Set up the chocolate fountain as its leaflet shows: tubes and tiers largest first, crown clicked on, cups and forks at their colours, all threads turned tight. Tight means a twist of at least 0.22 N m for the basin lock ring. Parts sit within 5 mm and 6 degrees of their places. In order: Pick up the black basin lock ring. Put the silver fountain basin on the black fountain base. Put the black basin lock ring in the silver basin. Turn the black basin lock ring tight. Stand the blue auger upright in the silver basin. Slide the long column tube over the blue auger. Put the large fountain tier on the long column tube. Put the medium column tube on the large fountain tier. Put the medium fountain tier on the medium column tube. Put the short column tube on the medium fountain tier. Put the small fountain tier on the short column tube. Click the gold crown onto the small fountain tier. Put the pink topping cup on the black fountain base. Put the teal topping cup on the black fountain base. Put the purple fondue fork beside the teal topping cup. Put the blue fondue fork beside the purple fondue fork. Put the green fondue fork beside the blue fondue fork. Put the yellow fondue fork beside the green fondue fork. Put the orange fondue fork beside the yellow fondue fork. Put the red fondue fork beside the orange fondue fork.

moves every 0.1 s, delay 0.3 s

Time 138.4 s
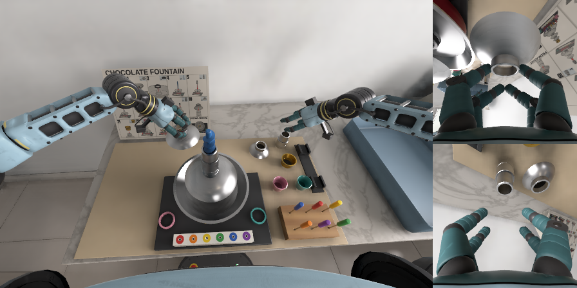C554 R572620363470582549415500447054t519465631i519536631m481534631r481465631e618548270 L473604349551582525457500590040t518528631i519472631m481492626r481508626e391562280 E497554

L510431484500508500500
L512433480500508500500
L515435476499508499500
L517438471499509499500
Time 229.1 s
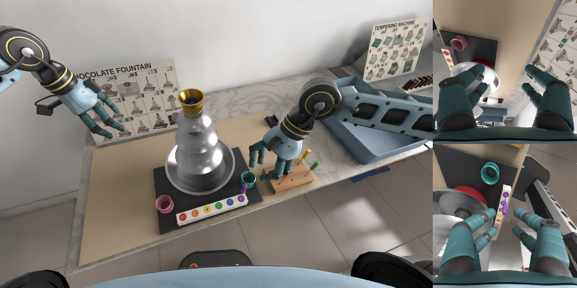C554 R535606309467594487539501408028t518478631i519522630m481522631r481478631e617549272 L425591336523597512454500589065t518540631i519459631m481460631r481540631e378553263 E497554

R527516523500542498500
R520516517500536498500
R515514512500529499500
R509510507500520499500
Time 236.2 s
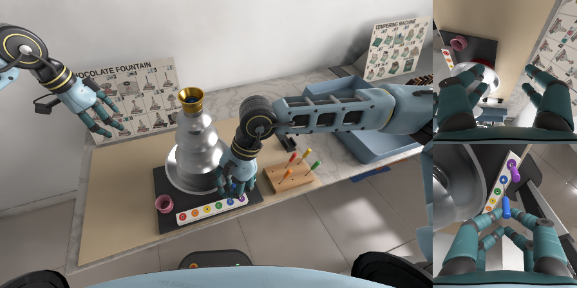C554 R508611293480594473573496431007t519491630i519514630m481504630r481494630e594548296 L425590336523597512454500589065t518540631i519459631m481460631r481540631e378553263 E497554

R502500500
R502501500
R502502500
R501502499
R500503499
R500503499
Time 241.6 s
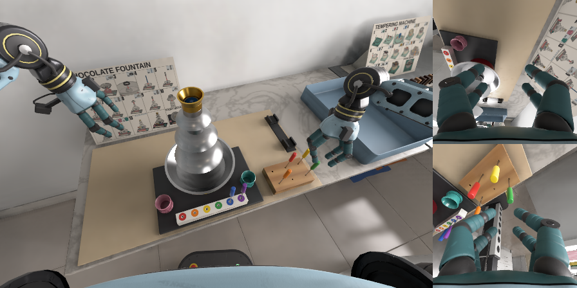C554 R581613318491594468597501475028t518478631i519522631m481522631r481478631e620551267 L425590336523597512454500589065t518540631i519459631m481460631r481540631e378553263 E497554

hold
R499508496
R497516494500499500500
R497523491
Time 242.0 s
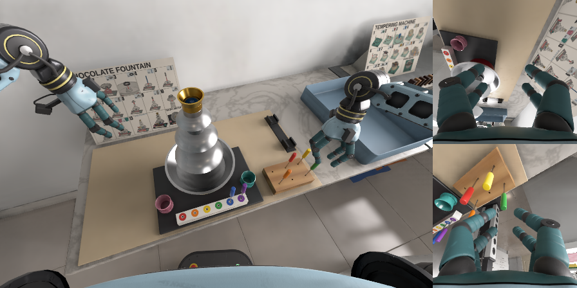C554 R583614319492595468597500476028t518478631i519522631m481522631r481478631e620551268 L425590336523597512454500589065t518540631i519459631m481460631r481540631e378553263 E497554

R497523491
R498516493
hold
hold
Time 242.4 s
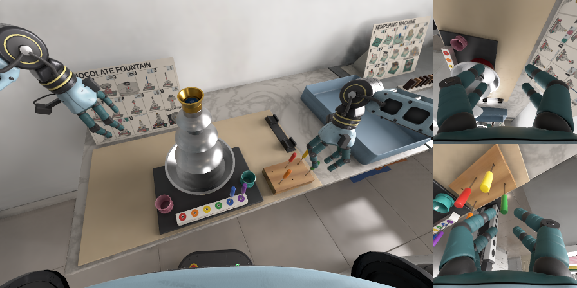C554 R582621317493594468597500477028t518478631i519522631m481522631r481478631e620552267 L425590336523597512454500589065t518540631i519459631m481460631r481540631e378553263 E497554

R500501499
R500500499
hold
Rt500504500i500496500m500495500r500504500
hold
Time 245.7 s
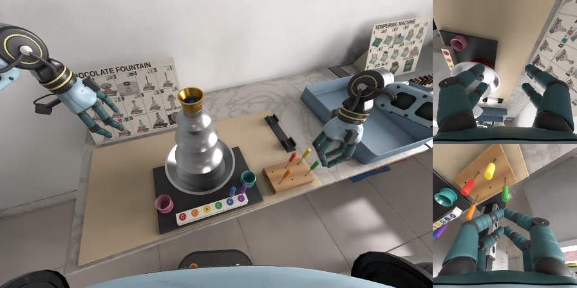C554 R581609316492595469597500476000t518493629i519505628m481504631r481493631e621550265 L425590336523597512454500589065t518540631i519459631m481460631r481540631e378553263 E497554

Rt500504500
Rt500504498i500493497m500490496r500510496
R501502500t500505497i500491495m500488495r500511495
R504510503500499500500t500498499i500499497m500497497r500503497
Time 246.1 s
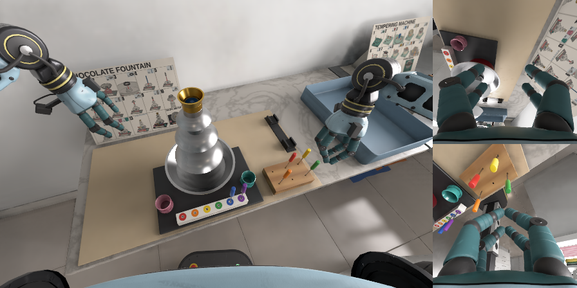C554 R580605315492594468597500474000t518493631i519507632m481507632r481493632e621550265 L425590336523597512454500589065t518540631i519459631m481460631r481540631e378553263 E497554

R506519507t500490500i500510500m500509499r500491499
R508524509500498500500t500485500i500516500m500516499r500484499
R508523508
R506515505501498500500r500490500
Ri500504500
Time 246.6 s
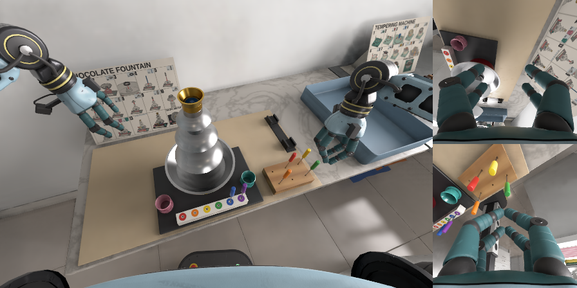C554 R581609317492594468597500475006t518488631i519510630m481510631r481491631e620551267 L425590336523597512454500589065t518540631i519459631m481460631r481540631e378553263 E497554

hold
hold
hold
R498508497
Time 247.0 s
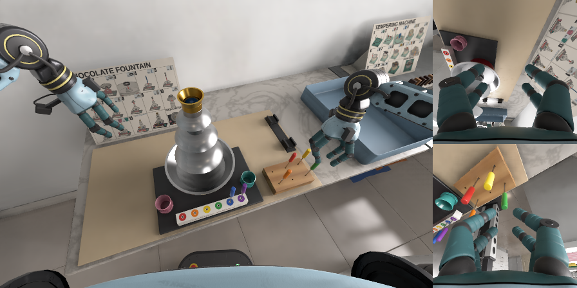C554 R583614319492594468597500477027t518478631i519521631m481522631r481478631e620552268 L425590336523597512454500589065t518540631i519459631m481460631r481540631e378553263 E497554

R497517494500501500500
R497523491
R498523491
R499516493
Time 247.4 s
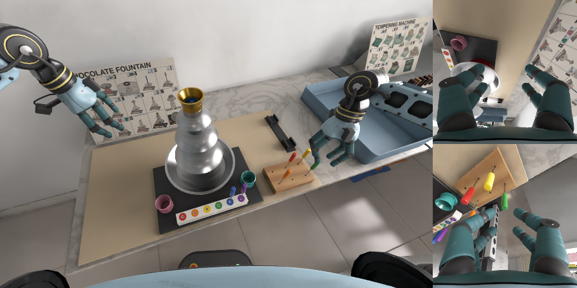C554 R582615319492595468597500477027t518478631i519522631m481522631r481478631e620552268 L425590336523597512454500589065t518540631i519459631m481460631r481540631e378553263 E497554

hold
R500503498
hold
hold
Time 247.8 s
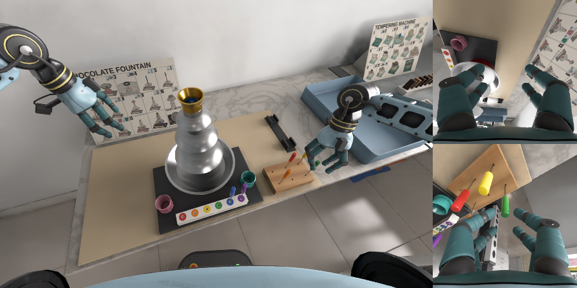C554 R582622316492594468597500476027t518478631i519522631m481522631r481478631e620554267 L425590336523597512454500589065t518540631i519459631m481460631r481540631e378553263 E497554

hold
Rt500504500i500496500m500495500r500505500
hold
Ri500496500
Rt500504500i500496500m500495500r500505500
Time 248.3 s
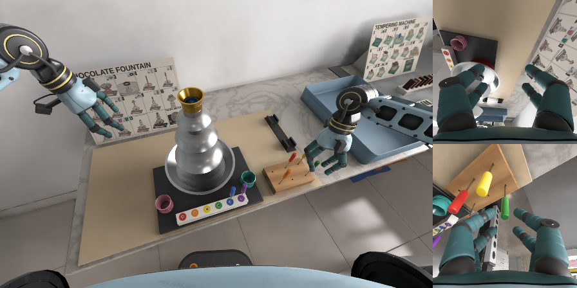C554 R582623316492594468597500476026t518479631i519521631m481521631r481479631e620554267 L425590336523597512454500589065t518540631i519459631m481460631r481540631e378553263 E497554

Ri500496500m500495500r500505500
Rt500504500i500496500r500505500
Rt500504500i500496500m500495500r500505500
Ri500496500m500495500r500505500
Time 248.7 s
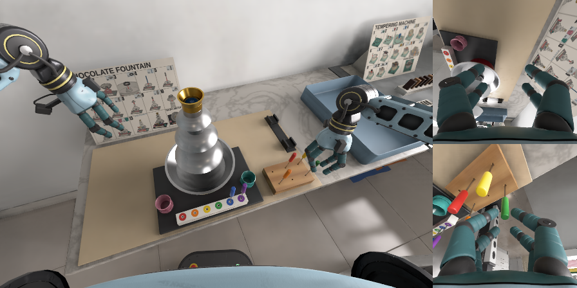C554 R582623316492594468597500476016t518484631i519516631m481515631r481485631e620554267 L425590336523597512454500589065t518540631i519459631m481460631r481540631e378553263 E497554

Rt500504500i500496500r500505500
Rt500499500i500501500m500495500r500505500
Rm500495500r500505500
Rm500495500r500504500
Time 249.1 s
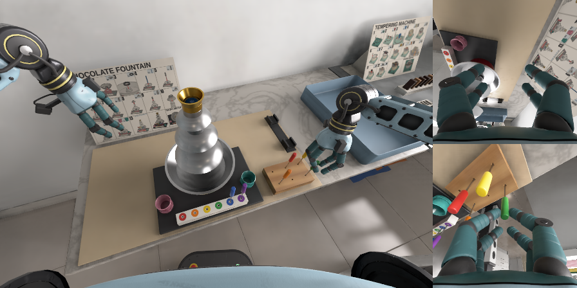C554 R582623316492594468597500476010t518487631i519513631m481510631r481490631e620554267 L425590336523597512454500589065t518540631i519459631m481460631r481540631e378553263 E497554

Rt500504499i500494498m500496498r500504498
Rt500509497i500486495m500490494r500511494
Rt500513495i500480491m500483490r500517490
Rt500512495i500481491r500517490
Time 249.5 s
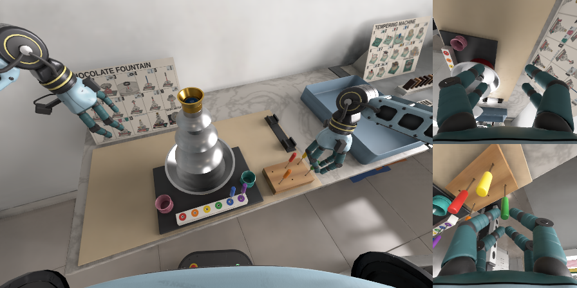C554 R582623316492594468597500476011t518486631i519514631m481507631r481493631e620554267 L425590336523597512454500589065t518540631i519459631m481460631r481540631e378553263 E497554

R500494499t500512495
R500486499
R500477499
R500472498
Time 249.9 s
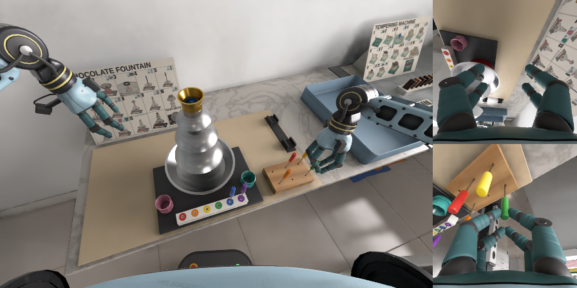C554 R582623316492594468597500476007t518488630i519512630m481506630r481495630e620554267 L425590336523597512454500589065t518540631i519459631m481460631r481540631e378553263 E497554

R499469498
R498468498500501500500
R492465498500503499500
R482462498500505500500
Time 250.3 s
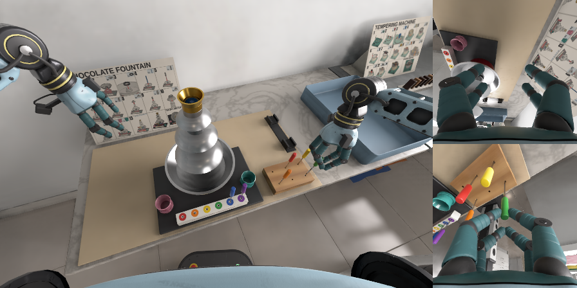C554 R582614316492595469597500476007t518488630i519512630m481506630r481495630e621552266 L425590336523597512454500589065t518540631i519459631m481460631r481540631e378553263 E497554

R468461498500507500500
R453465499500507500500e488488522
R441469500499507500500
R435474500499507500500
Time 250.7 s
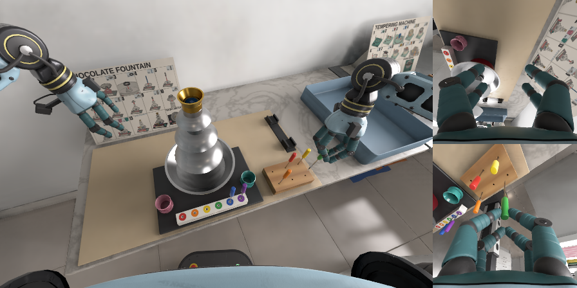C554 R577602316491595470596500472007t518488630i519512630m481506630r481495630e620550266 L425590336523597512454500589065t518540631i519459631m481460631r481540631e378553263 E497554

R432476499500508500500
R432478495500508500500
R433478489500509501500e473488531
R434477483500509501500e474486527
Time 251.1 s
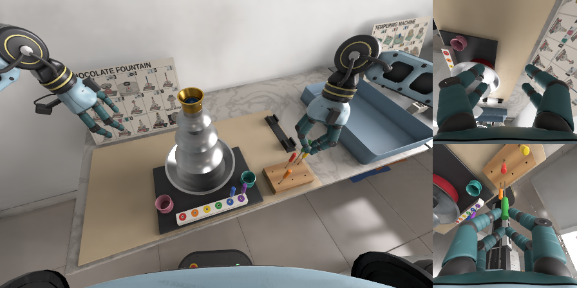C554 R557593317489595470593499464007t518488630i519512630m481506630r481495630e614546277 L425590336523597512454500589065t518540631i519459631m481460631r481540631e378553263 E497554

R436477476500509501500e475484523
R439477470500509501500
R441479464500509501500
R443481460500508501500
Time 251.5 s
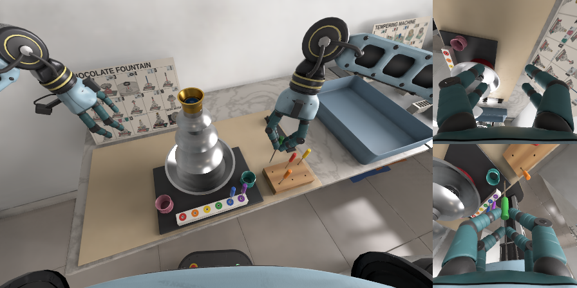C554 R534586312487595472589499455007t518488630i519512630m481506630r481495630e606541286 L425590336523597512454500589065t518540631i519459631m481460631r481540631e378553262 E497554

R445490457500509501500
R446502457499510501500
R452520462499511501500
R461540472499511501500e475505515
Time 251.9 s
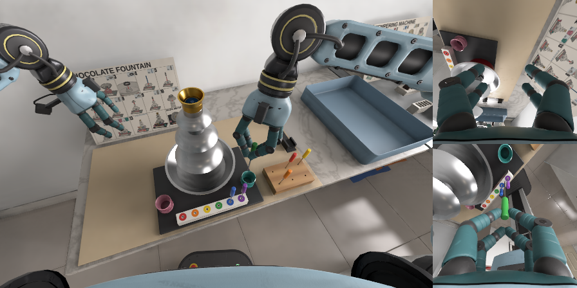C554 R515579301484595474584499446007t518488630i519512630m481506630r481495630e596536293 L425590336523597512454500589065t518540631i519459631m481460631r481540631e378553263 E497554

R472553482500510502500
R481558489500508502500
R488553493500507502500
R492545494500505501500
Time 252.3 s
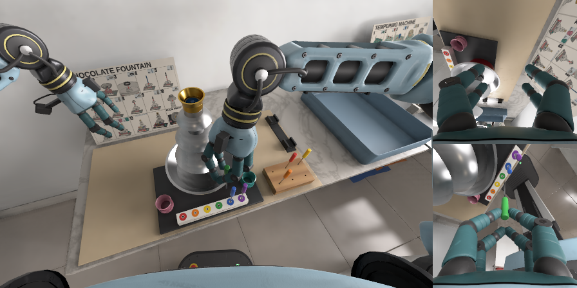C554 R501590291482595475577498437007t518488630i519512630m481506630r481495630e587536298 L425590336523597512454500589065t518540631i519459631m481460631r481540631e378553263 E497554

R495532496
R498519497501502501500
hold
R501502499
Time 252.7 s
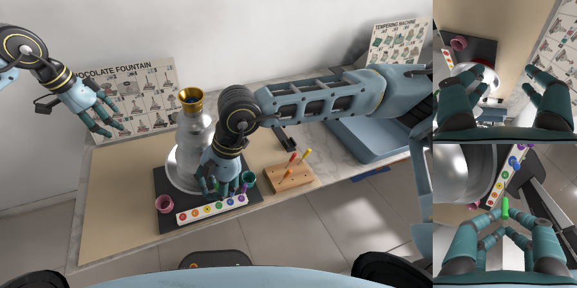C554 R497605289480595476573499432007t518488630i519512630m481506630r481495630e584542301 L425590336523597512454500589065t518540631i519459631m481460631r481540631e378553263 E497554

hold
hold
R505504501499500501500
R509508503498500502500
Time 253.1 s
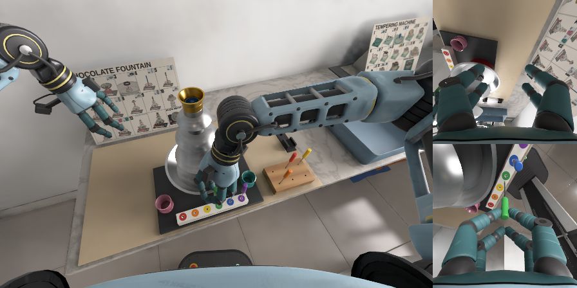C554 R497607289479595477573500431007t518488630i519512630m481506630r481495630e584543301 L425590336523597512454500589065t518540631i519459631m481460631r481540631e378553263 E497554

R509512502
R507512501
R504508500
R502504499
hold
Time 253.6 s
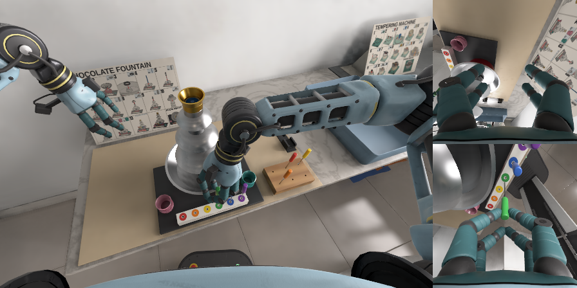C554 R498610290477594475573500431007t518488630i519512630m481506630r481495630e587546300 L425590336523597512454500589065t518540631i519459631m481460631r481540631e378553263 E497554

hold
hold
R501500499
hold
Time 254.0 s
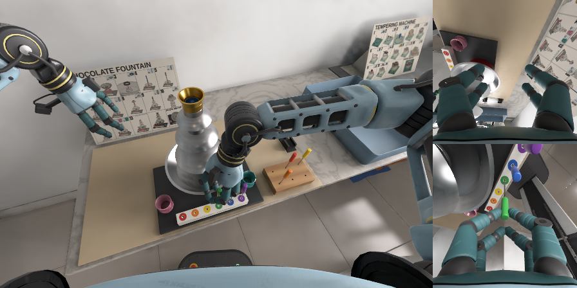C554 R499612290477594475573500431007t518488630i519512630m481506630r481495630e587546300 L425590336523597512454500589065t518540631i519459631m481460631r481540631e378553263 E497554

R501501499
R501502499
R501503499
R501503499
R501503499
hold
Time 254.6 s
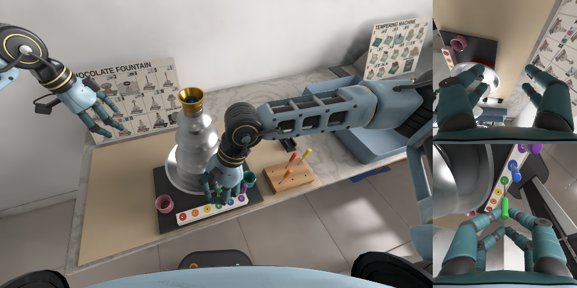C554 R499612290477594475573500431007t518488630i519512630m481506630r481495630e587547300 L425590336523597512454500589065t518540631i519459631m481460631r481540631e378553263 E497554

R500503499
R500505499
R501506499
R501507499
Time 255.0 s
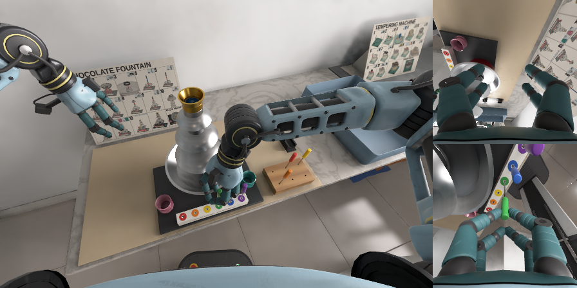C554 R499613290477594475573500431007t518488630i519512630m481506630r481495630e587547300 L425590336523597512454500589065t518540631i519459631m481460631r481540631e378553263 E497554

R501507499
R501507499
R501507499
R501507499
